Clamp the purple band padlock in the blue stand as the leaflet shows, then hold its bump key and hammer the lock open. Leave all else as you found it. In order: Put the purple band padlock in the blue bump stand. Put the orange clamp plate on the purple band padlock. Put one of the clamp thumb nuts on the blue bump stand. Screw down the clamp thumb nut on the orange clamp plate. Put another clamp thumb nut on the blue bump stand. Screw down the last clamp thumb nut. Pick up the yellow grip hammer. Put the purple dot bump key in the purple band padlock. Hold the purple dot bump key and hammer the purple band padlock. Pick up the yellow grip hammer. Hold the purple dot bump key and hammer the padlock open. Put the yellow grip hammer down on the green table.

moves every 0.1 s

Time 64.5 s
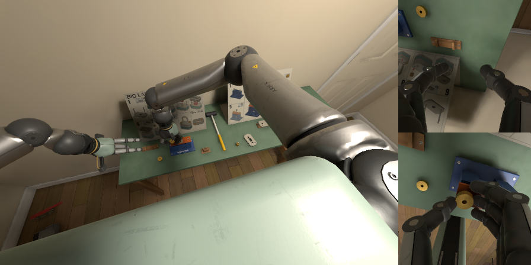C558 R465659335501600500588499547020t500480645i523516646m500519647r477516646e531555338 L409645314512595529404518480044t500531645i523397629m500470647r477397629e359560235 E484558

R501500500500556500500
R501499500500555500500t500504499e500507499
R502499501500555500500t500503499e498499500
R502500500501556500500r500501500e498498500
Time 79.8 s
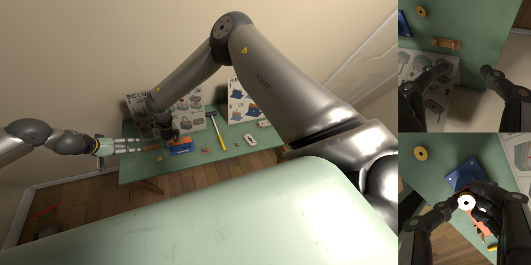C558 R465659336501600500535500593020t500483643i523515645m500521646r477516645e520536333 L409645315512595529404518480044t500531645i523397629m500470647r477397629e359560235 E484558

R502499500500554500500m500493499
R502499501501555500500t500506498m500492498
R502499501500555500500t500506498i500499500r500499500
R503499500500555499500t500505499i500500501m500495499
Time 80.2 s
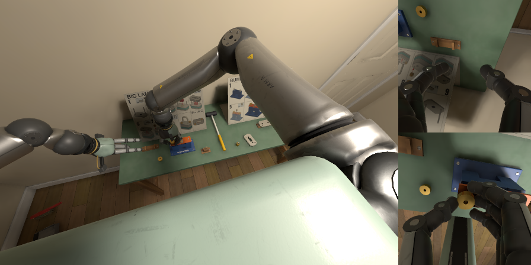C558 R465659336500600500593500537019t500482644i523513645m500520647r477513645e526543336 L409645315512595529404518480044t500531645i523397629m500470647r477397629e359560235 E484558

R503499500500555499500t500504499i500501501r500501501
R503500500501554500500t500503499m500496499
R503500500501556500500t500503499i500502500m500497499r500502501
R503500500500556499500t500502499m500498499
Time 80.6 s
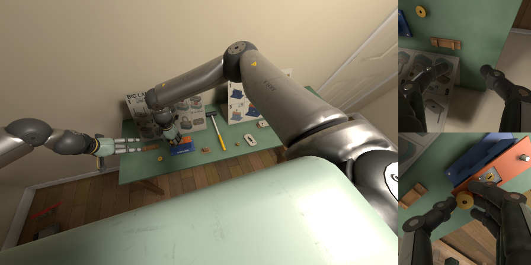C558 R465659336500600500590500456020t500481645i523514646m500519647r477515646e530551338 L409645315512595529404518480044t500531645i523397629m500470647r477397629e359560235 E484558

R503500500500556499500t500502500e502515500
R503500499500555500500m500499500
R502500498500554500500t500504499
R502499499500555500500e500513499
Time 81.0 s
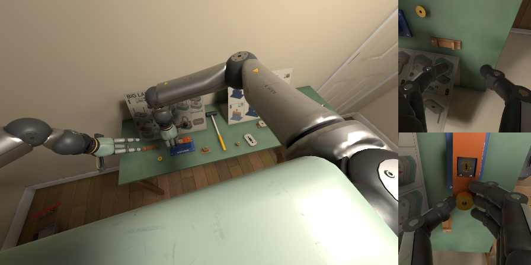C558 R465659336500600500529500404021t500480645i523515646m500519647r477515646e532558338 L409645314512595529404518480044t500531645i523397629m500470647r477397629e359560235 E484558

R502499499500556499500e497503499
R502500498500555500500t500503499e497503499
R501500498500555500500r500501500e498503499
R501500498500555500500e497500499
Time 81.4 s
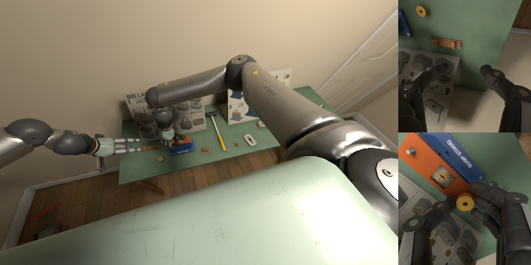C558 R465660336501600500448501414022t500480645i523515646m500520647r477516646e532559338 L408645314512595529404518480044t500531645i523397629m500470647r477397629e359560235 E484558

R501499498500555500500e498500500
R500499499500556500500e499501499
R500499499500555500500e499502499
R501499500500555500500m500497499e499499500
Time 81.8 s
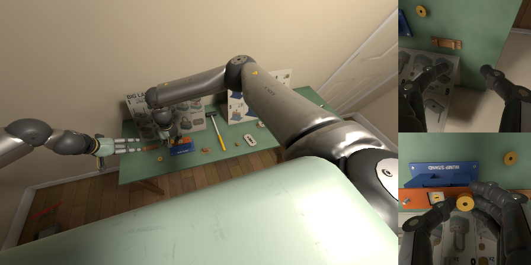C558 R465660335501600500402501480022t500480645i523515646m500520647r477516646e532559338 L408645314512595529404518480044t500531645i523397629m500470647r477397629e359560235 E484558

R501499500500555500500t500504499e499501500
R501499500500555500500e499499500
R501499500500555500500e498503499
R501499499500556500500r500499500
